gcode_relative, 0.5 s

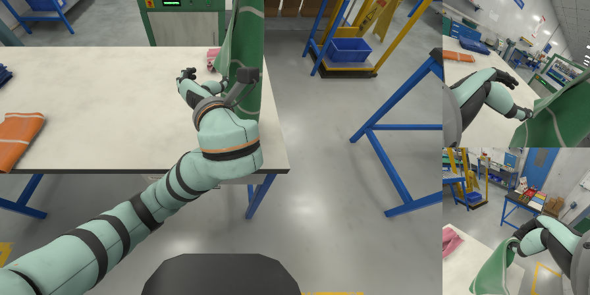R 570 -62 1242, 47 3 -88, 5 -100 0, 1, tips 12 34 103, 17 48 105, 3 48 106. L 493 26 1076, 92 -30 -26, -31 -95 0, 58, tips 12 -4 104, 17 -74 106, 3 -74 105. Base. Head 0 46. Camera 165 0 1307, 56 0 -83, 0 -100 0

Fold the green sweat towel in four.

T1 G91 G1 X0.0 Y0.0 Z0.0 A0.0 B0.0 C0.0 S0.0
T2 G91 G1 X-0.6 Y-11.7 Z1.0 A0.0 B0.0 C0.0 S57.7
